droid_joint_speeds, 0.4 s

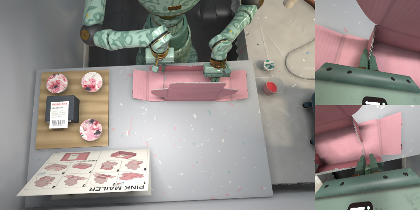R joints 50 27 -58 116 100 -140 130, 413 -116 107, 16 -2 -99, -15 -99 0, 14. L joints 28 22 -46 103 32 -85 65, 517 115 26, 62 -10 -78, -16 -99 0, 2. Torso joints 378. Base. Camera 820 -189 1086, -25 3 -97, 18 98 -1

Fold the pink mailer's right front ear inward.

[0.04, 0.30, -0.30, 0.59, 0.11, 0.05, 0.45, 0.87, 0.00, 0.00, 0.00, -0.01, 0.00, 0.01, 0.00, 0.99, 0.002, 0.000, 0.000, 0.000]
